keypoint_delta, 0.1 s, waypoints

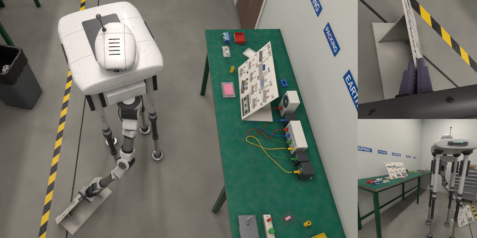R -629 2119 584, -64 75 -15, -69 -49 53, 3. Base. Camera 2375, 3 86 51, 100 -3 0

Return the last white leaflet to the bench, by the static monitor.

R500498499497498504503502500 B500500500
